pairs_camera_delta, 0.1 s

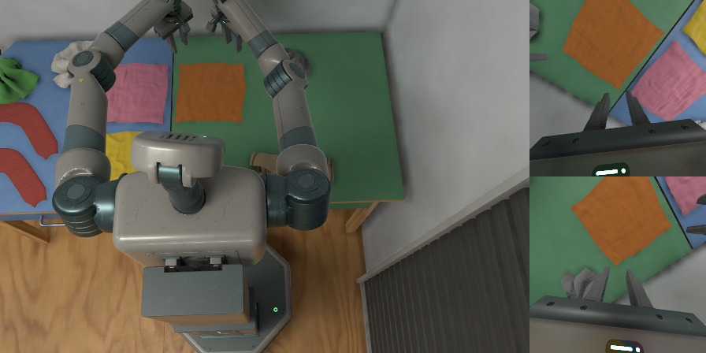R -110 -466 1625, 3 30 95, -71 -67 23, 40. L -301 -463 1624, -4 30 95, -71 66 -24, 38. Base. Camera 2357, 1 -34 -94

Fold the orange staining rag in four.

R: position x=-1 y=+9 z=+23 rotation rx=-0.1 ry=+0.0 rz=+0.0 | L: position x=-1 y=+9 z=+23 | base forward=+0 left=+0 turn_left=+0.0
